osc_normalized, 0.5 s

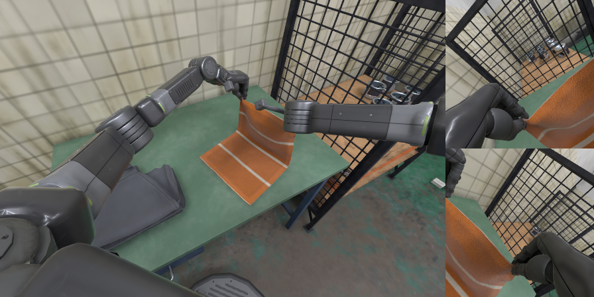R 608 -28 1042, 30 -5 -95, 94 -15 31, 0, tips 16 43 125, 21 54 126, 5 48 125, -13 47 122, -28 49 109. L 715 181 1035, 25 -17 -95, -78 54 -31, 0, tips 13 -41 124, 22 -52 126, 3 -48 126, -12 -47 122, -27 -48 109. Base. Head 20 49. Camera 68 27 1480, 62 23 -75, 34 -94 0

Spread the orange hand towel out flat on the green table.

[-0.264, 0.105, -0.077, -0.009, -0.039, 0.003, 1.00, 0.000, 0.000, 0.000, 0.000, 0.000, 0.000, 0.000, 0.000, 0.000, 0.000, 0.000, 0.000, 0.000, 0.000, 0.000, -0.270, 0.105, -0.074, -0.027, -0.022, 0.000, 1.00, 0.000, 0.000, 0.000, 0.000, 0.000, 0.000, 0.000, 0.000, 0.000, 0.000, 0.000, 0.000, 0.000, 0.000, 0.000, 0.000, 0.000, 0.000, 0.000, 0.000]
